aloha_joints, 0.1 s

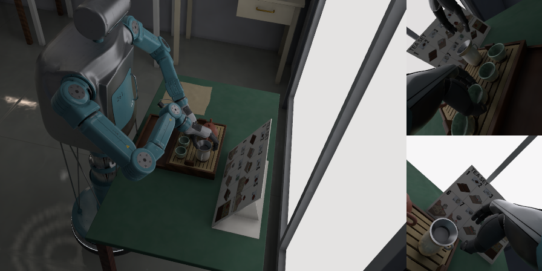R joints 59 18 -86 108 3 -90 86, 479 -10 171, 26 1 -97, 97 0 26, 58, tips 15 10 124, 22 83 125, 4 83 125. L joints 23 49 -58 123 15 -57 39, 366 150 74, 2 0 -100, -87 50 -2, 47, tips 14 -15 124, 21 -77 125, 4 -77 125. Torso joints 353. Base. Camera 602 -1047 1280, -9 70 -71, 97 21 8
[0.394, 0.851, -1.019, 2.151, 0.267, -0.992, 0.687, 0.49, 0.014, -0.015, 0.124, 0.021, -0.077, 0.125, 0.004, -0.077, 0.125, 1.035, 0.305, -1.493, 1.887, 0.056, -1.579, 1.499, 0.60, 0.015, 0.010, 0.124, 0.022, 0.083, 0.125, 0.004, 0.083, 0.125, 0.353, 0.000, 0.000, 0.000]

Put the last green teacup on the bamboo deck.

[0.393, 0.850, -1.019, 2.150, 0.266, -0.991, 0.687, 0.58, 0.014, -0.010, 0.124, 0.021, -0.083, 0.125, 0.004, -0.082, 0.125, 1.035, 0.305, -1.493, 1.887, 0.056, -1.579, 1.499, 0.61, 0.015, 0.010, 0.124, 0.022, 0.083, 0.125, 0.004, 0.083, 0.125, 0.353, 0.000, 0.000, 0.000]
